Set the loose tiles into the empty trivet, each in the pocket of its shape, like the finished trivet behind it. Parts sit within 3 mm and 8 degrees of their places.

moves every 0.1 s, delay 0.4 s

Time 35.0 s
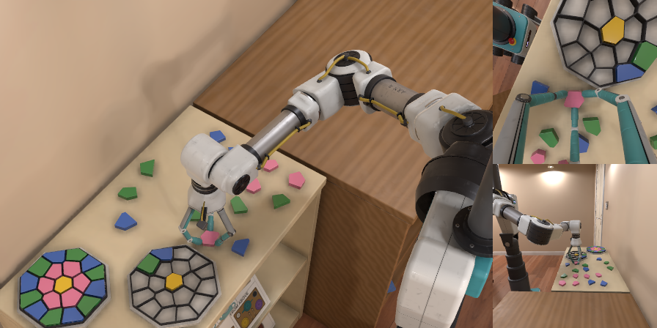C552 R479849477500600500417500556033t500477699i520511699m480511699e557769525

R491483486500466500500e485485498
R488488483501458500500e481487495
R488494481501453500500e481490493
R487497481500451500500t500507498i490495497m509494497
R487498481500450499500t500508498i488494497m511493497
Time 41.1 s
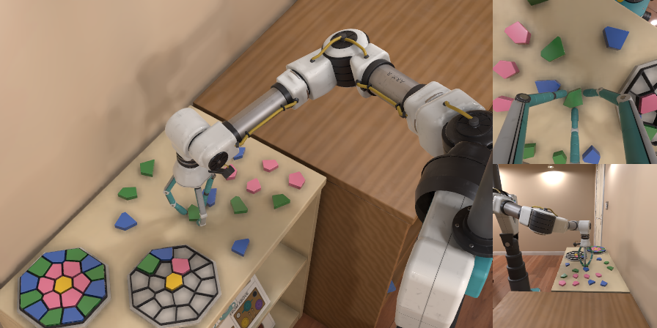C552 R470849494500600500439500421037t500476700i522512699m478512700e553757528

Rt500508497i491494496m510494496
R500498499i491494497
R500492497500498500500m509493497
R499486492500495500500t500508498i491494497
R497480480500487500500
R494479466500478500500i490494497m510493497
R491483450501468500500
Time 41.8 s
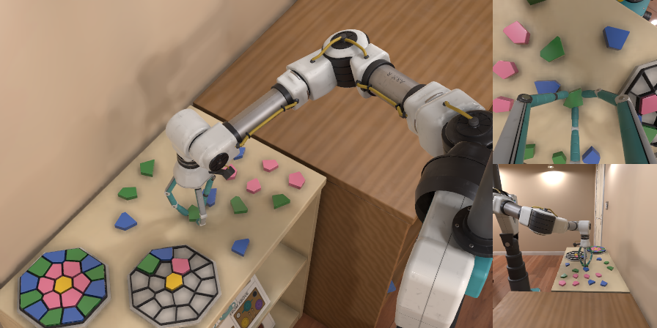C552 R470849494500600500439500421031t500478699i519511699m481511699e554757528

R489489438501460500500e468495481
R488494431501454500500t500509498e463496476
R486496429500452500500i490493497e461497472
R487499428500451500500t500509497m511492496e460500468
R487499428500451500500i489493496e460499465
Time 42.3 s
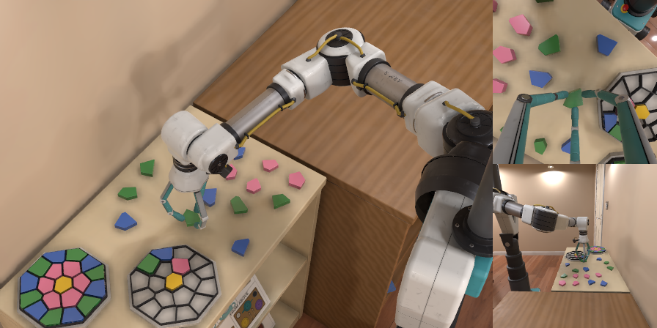C552 R468842484499600500459500409031t500478699i519511699m481511699e549755526

R487500428500452501500t500510497i488492496m512491496
R487500430500453501500
R489503438500459501500
R491503450500466501500
R495503466500477500500
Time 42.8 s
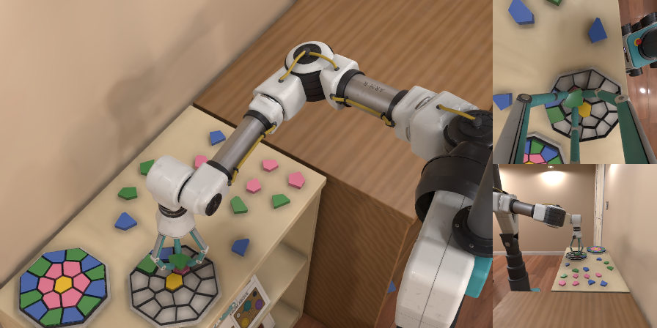C552 R463841454499600501528501404031t500479699i519511699m481511699e532754513

R497502480500487500500
R499501491500494500500
hold
hold
hold
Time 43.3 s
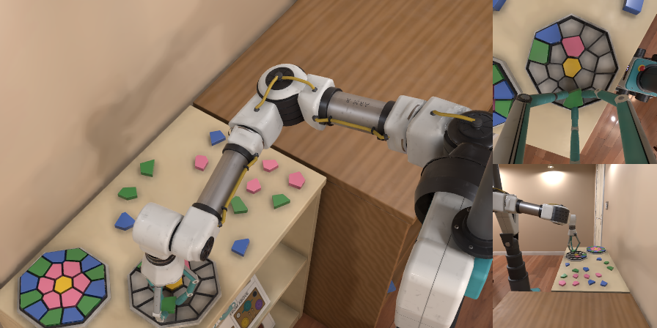C552 R459843429499600500576501435030t500479699i519511699m481511699e519754498

R501501499
R501503499499500500500
R501505500
R501505500500499500500t500508498i492494497m509493497
Rt500503499i497498499m503498499
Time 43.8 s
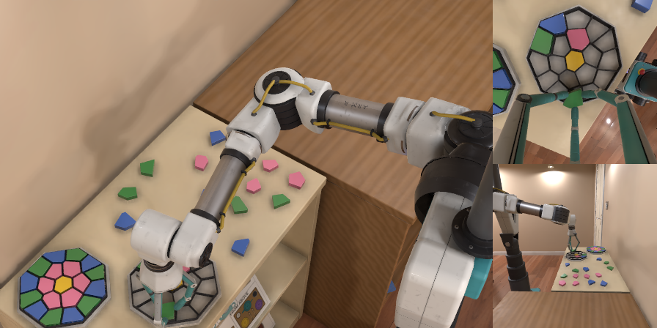C552 R458843427499600500579501439030t500479699i519511699m481511699e518755496

Rt500499500i501500500m499500500
Rt500499500i501501500m499501500
Rt500498500i502501500m498501500
Rt500498500
hold
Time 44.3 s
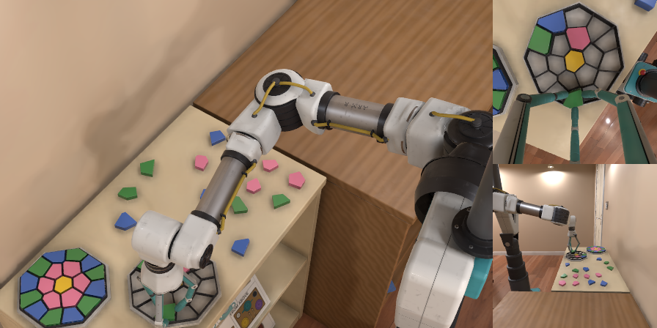C552 R459845428499600500580501440032t500478699i519511699m481511699e519756496

Ri501501500m499501500
Rt500499500i501501500m499501500
Rm499501500
Ri501500500m499500500
Rt500499500
Rm499500500
R500497499
R501494500500501500500
R505491504500503500500
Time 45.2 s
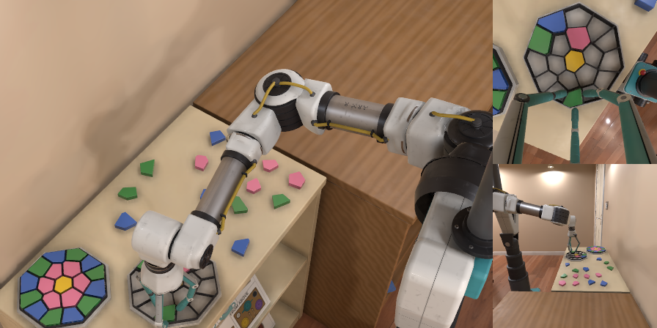C552 R459845428499600500580501440040t500474699i523513699m477513699e519756496

R512490511500505500500
R522492522500510500500
R531494533500514499500e527496536
R539497543500518499500e537496544
R544498548500521499500
R547499551500522499500
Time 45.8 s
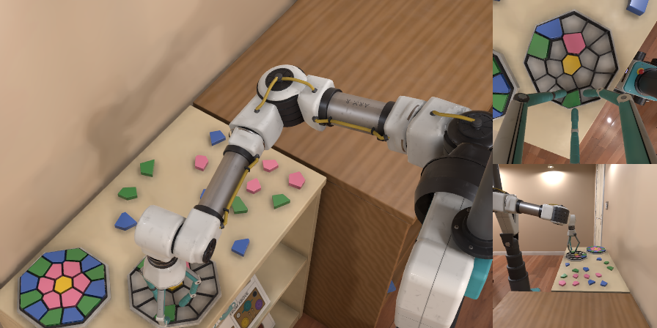C552 R461843430499600500578501437040t500473699i523513699m477513699e520755498

R549500551500523499500
R548501551500522499500
R546503549500521499500
R539505542500518499500
R531507533501515499500
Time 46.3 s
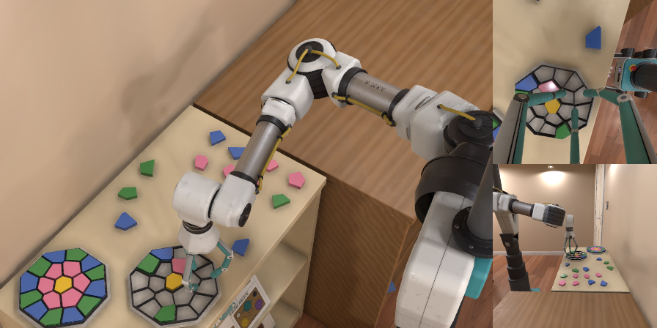C552 R478842450499600500557500418040t500473699i523513699m477513699e535754517

R520507521501510499500
R512506511
R505503504500502499500
hold
hold
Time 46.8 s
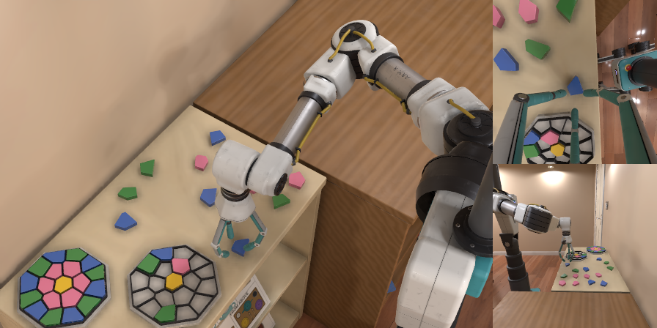C552 R495844469499600499531500405040t500473699i523513699m477513699e559754532

hold
R500503499501500500500
R500507500e500500500
R501510500
R500508500t500501500i499499500m502499500
R501505498t500504500i497498500m504498500
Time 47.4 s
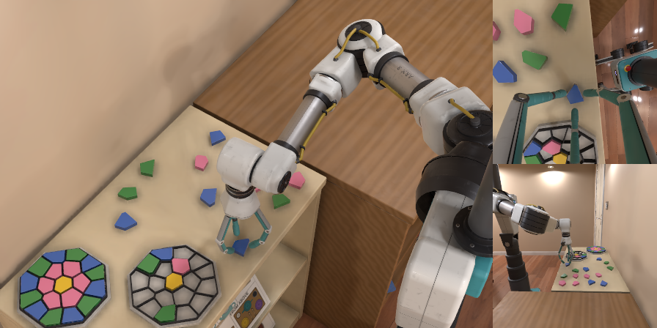C552 R497845471500600499528499404040t500473699i523513699m477513699e562755533

R500503498500500501500
Rt500504500i497498500m504498500
Rt500504500i497498500m504498500
Ri497498500m504498500
Rt500501500i499500500m502499500
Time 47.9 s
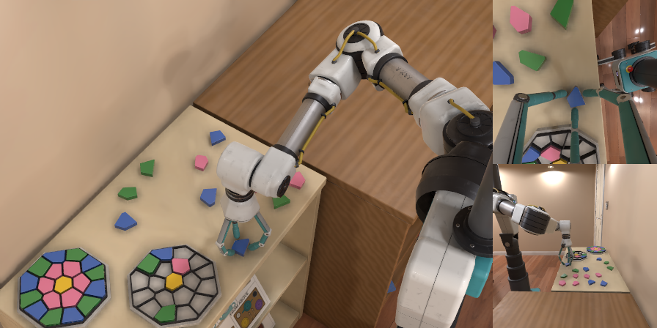C552 R497849472500600500528500404037t500475699i522512699m478512699e562755532

Rt500504499i493497498m507496498
R501498499t500508497i488493496m512493495
R500493497501501500500t500510497i486492496m514491495
R497486494501504500500i487493496m513492495
R490481485500510500500
R483480475500517500500i488493496
R474484462500526500500
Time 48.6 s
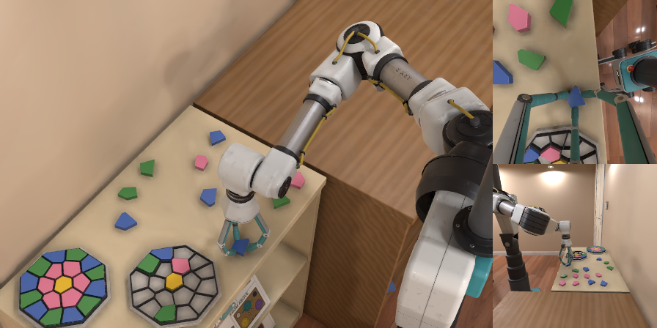C552 R497849472500600500528500404029t500479699i518510699m483511699e562756533

R467489451500533500500
R462494444500539499500e448513464
R461497442500541500500e448514459
R460498442500541500500
R462500444500539501500
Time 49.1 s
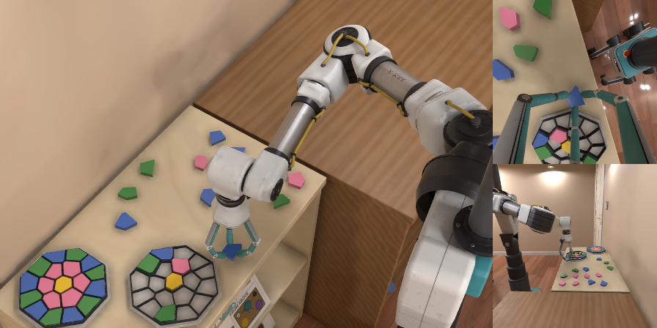C552 R490842463499600501506501400028t500479699i518510699m483510699e554755529

R467500452500534501500
R474502461500528501500
R483501474500518501500
R491501485500510500500
R497500494500504500500
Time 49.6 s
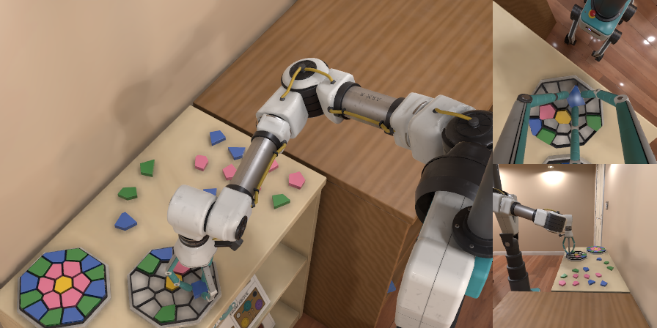C552 R474842438501600501449501414028t500479699i518510699m483510699e532762511

hold
R500499499
R500499499500500501500
Rm512491496
hold
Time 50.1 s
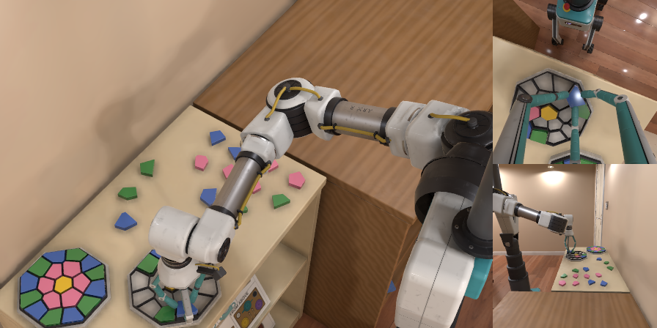C552 R468842429501600501431501427028t500479699i518510699m483510699e525765500

hold
R500501499500499500500
R500502498500498500500
R500503498
R500503498t500507498i491494497m509494497
Rt500502499i497498499m503498499
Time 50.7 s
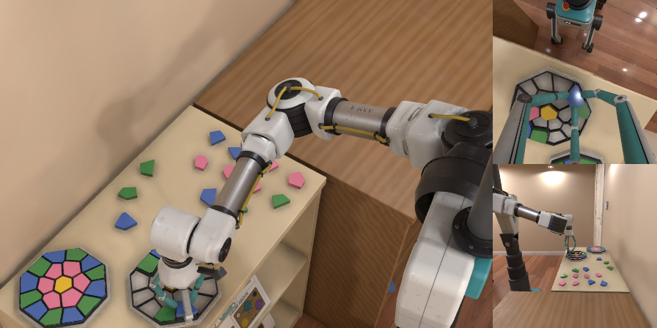C552 R468842429500600500431500427028t500479699i518510699m482510699e525765500

R501501499t500499500i501500500m499500500
Rt500499500i501501500m499501500
Rt500498500i502501500m498501500
hold
R500499499i501501500
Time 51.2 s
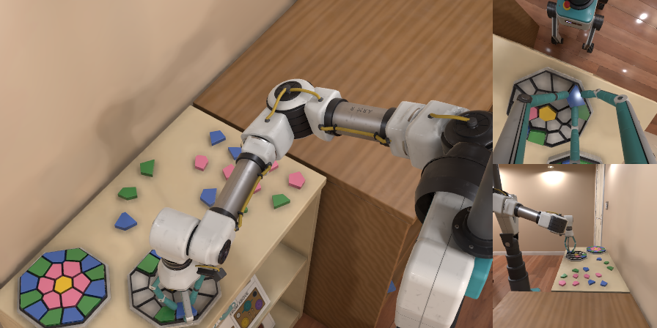C552 R467844429500600500433500426029t500479699i518510699m482510699e525766500

Rt500499500i501501500m498501500
Ri501501500
Rt500499501i501501500
hold
hold
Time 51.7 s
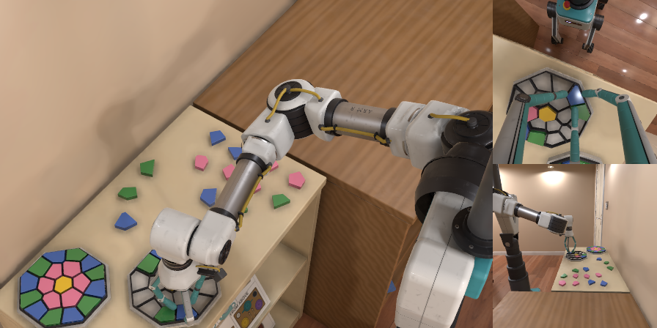C552 R468844429500600500433500426034t500476699i521512699m480511699e525766500

R502497501500501500500t500498500i501501500m499501500
R505495504500503500500
R511493514500508500500t500499500
R519493524500515500500i501500500
R528494538500523500500e533499536
R536495548500529500500e544499543
R541497555500533500500e553499546
R543499557500534500500
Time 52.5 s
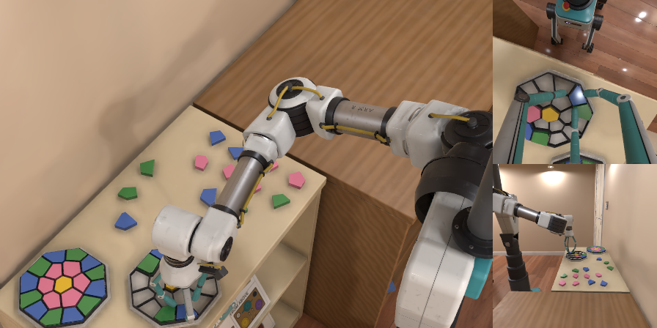C552 R469843431500600500430500429040t500473700i522513699m477513699e526766502

R543499558500535500500
R543499558500535500500
R544499558500535499500
R543499558500535499500
R543499558500535499500e568485525
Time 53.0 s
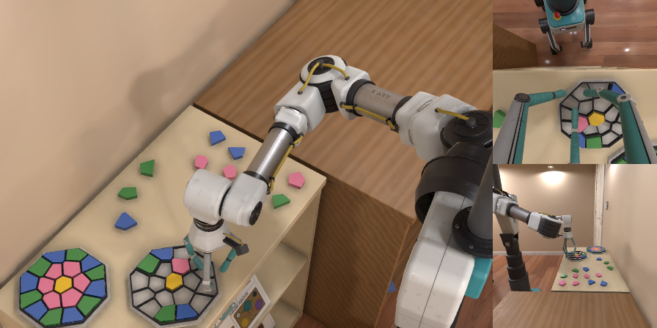C552 R483842452499600500407499463040t500474700i523513699m477513699e545766520

R543500557500535499500e569481522
R543501556500535500500
R541503555501533500500
R535505548501529500500
R529507539500523499500
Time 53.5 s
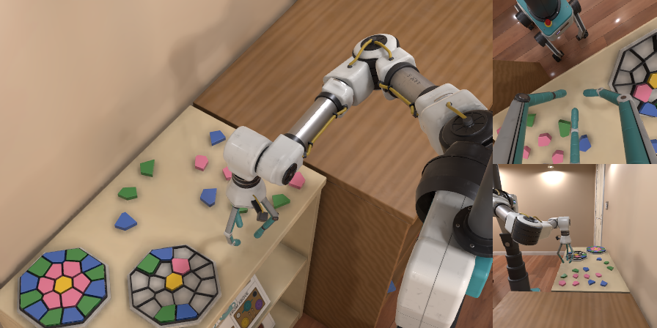C552 R501842478499600499401499515040t500474700i523513699m477513699e574764534

R519506525500516499500
R511505514500509500500
R504502505501504500500
hold
hold
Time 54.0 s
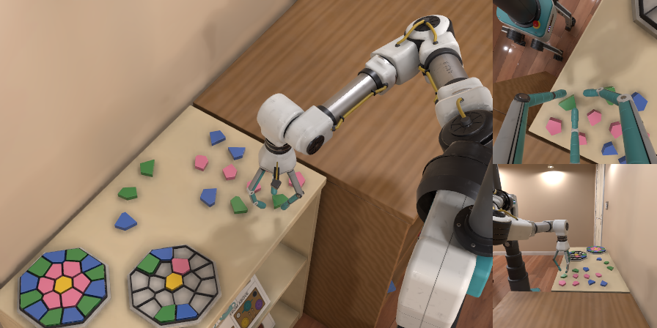C552 R517844500499600500419500558040t500474700i523513699m477513699e600756540

hold
R501503499
R500507499
R500510499
R500509499t500503500i498499500m502499500
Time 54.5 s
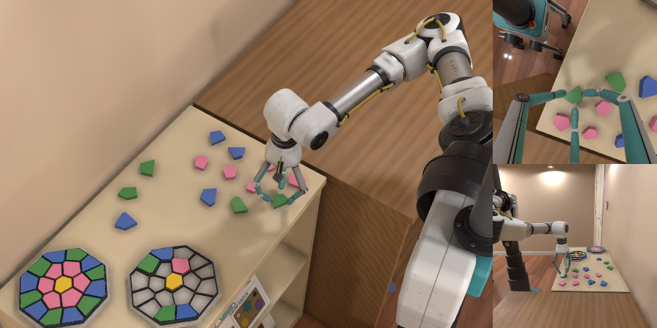C552 R520845504500600500424500565040t500474700i523513699m477513699e603755540

R500506498t500505500i496498500m504498500
Rt500505500
Rt500505500i496498500m504498500
Rt500504500i496498500m504497500
Rt500501500i496498500
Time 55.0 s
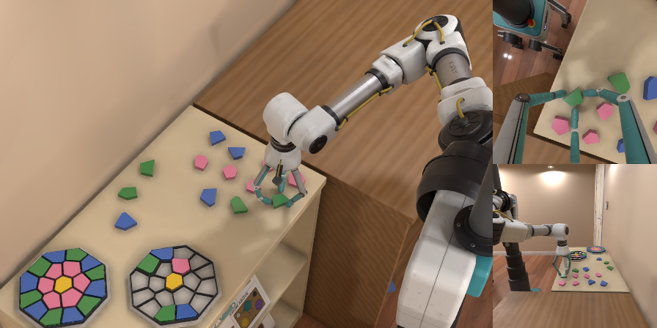C552 R520849505500600500424500565038t500475700i522513699m478513699e603756539

Rt500504498i496497498m505497498
Rt500509497i491494496m510494496
R500498499t500512496i487492495m514492495
R500493498500498500500
R498487496500495500500i488493496m512491495
R494481491500486500500
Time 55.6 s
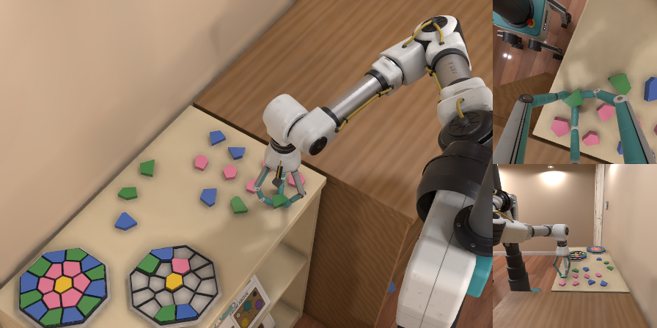C552 R520849504500600500424500565028t500480699i518510699m482511699e603757539

R489480486500476500500
R483484479500465500500e478499501
R480489475501457499500
R478494472501452499500
R477497472500450499500
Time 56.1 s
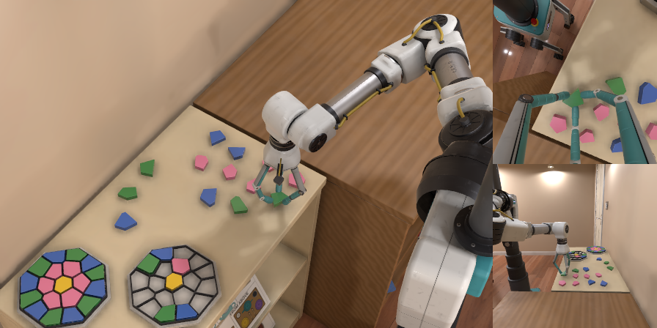C552 R519845503499600500418500557026t500481699i517510699m483511699e602756539

R477498472500449500500
R477499472500449500500i488494496m511490495
R477499471500449500500e466502494
R477499471500449500500e465500493
R476498471500449500500e466499493
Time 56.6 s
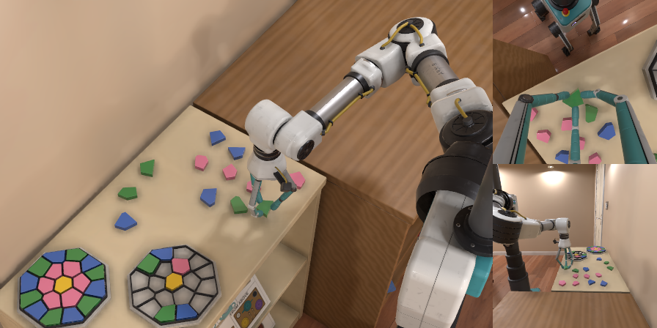C552 R510842492500600500400500495026t500481699i517510699m483511699e589757539

R477498471500449500500e466500491
R477498471500449500500e466499490
R477499471500449500500e467498489
R477499471500449500500e467497488
R477499472500449500500e467496487
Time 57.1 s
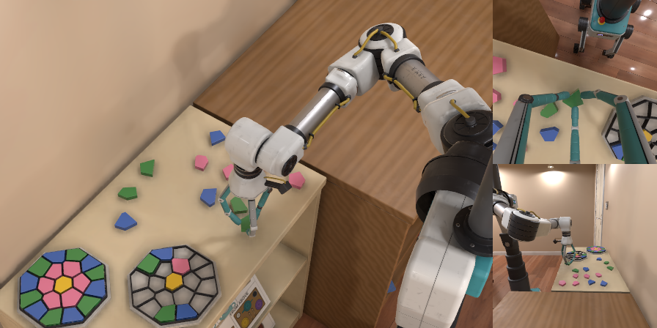C552 R500842480500600500432500427026t500481699i516510698m483510699e574759536

R477498472500449500500
R477499472500449500500
R477499472499449501500
R478500472499451500500
R480500475500456500500
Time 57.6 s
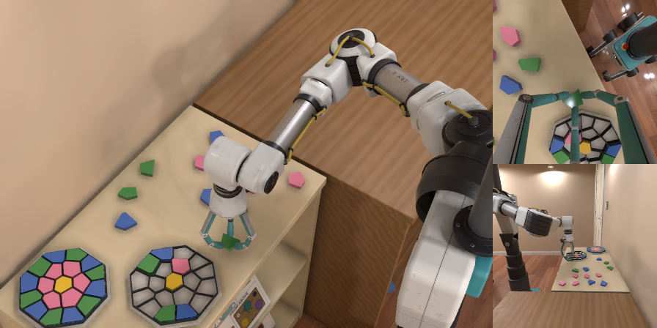C552 R490842468501600500502500400026t500481699i516510698m482510699e558758530

R483501479500463500500
R489501485500475501500
R494500491500485501500
Rt500510497i489492496
R499499498
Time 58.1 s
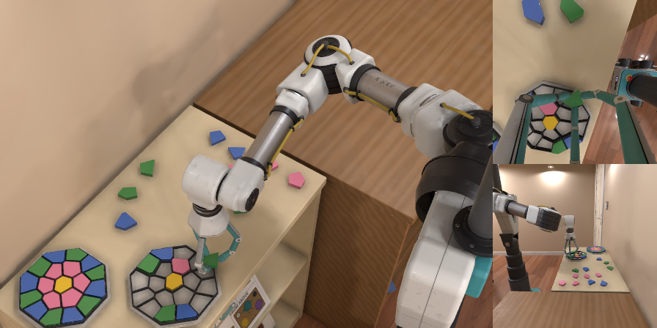C552 R480842457501600500567500426026t500481699i516510698m482510699e544757523

hold
R500499499500500500500
hold
hold
R501502499
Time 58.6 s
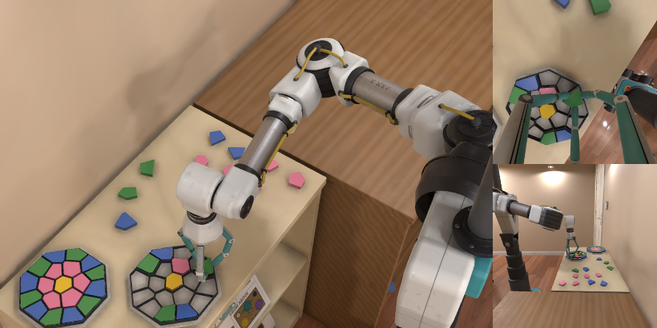C552 R478842454500600500580500440026t500481699i517510698m483510699e540756520

R501504498500501499500
R501506498
R500505498501501499500t500508498i492495497m509493497
R500504499501501500500t500503499i497498499m503497499
Rt500499500i501500500m499500500
Rt500499500i501501500m499501500
Rt500498500i502501500m499501500
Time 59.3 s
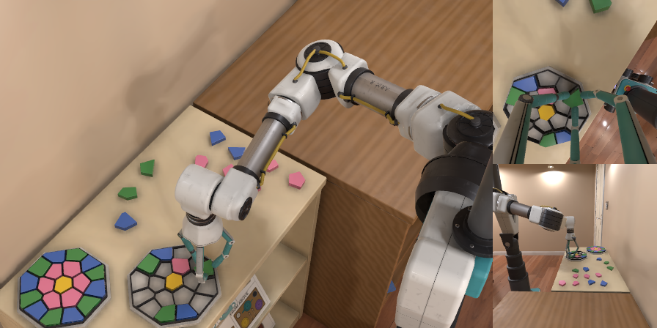C552 R478844454501600500579499439026t500481699i517510698m483510699e540757519

Rm499501500
Rm499500500
Rt500498500i501501500
Ri502501500m499500500
Rt500498500
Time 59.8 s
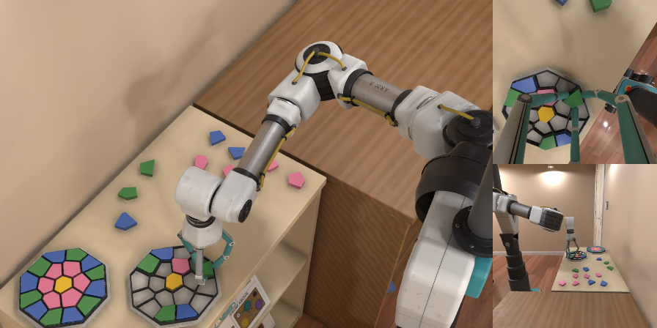C552 R478845454501600501579500439031t500479699i519511699m481512699e540758519

Ri501501501
Ri501500501m499500501
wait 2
R501497499t500497501i502501500m498502500
R502494500500499500500
R504491506500497500500
R507490515500494500500t500499500m499500500
R513491531500490500500e524486521
R519494545500485500500
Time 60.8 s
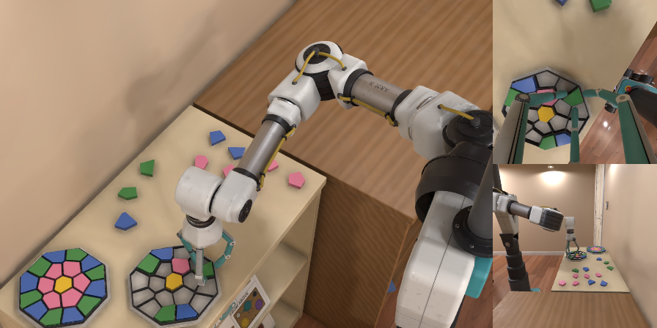C552 R478845454501600501579500439039t500474700i522513700m478513700e540757519

R524496557499481500500
R527498563499478500500
R527500566499478501500
R527503564500478501500
R524505556500481500500
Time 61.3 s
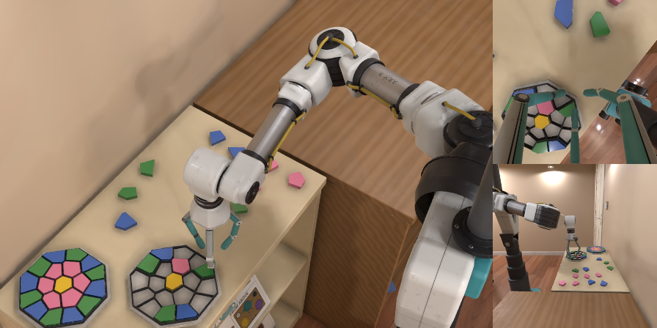C552 R483842466501600501587500450042t500472700i523513700m477514700e546753525

R520507546501484500500
R513507530500489500500e523494507
R508506517501493500500
hold
hold
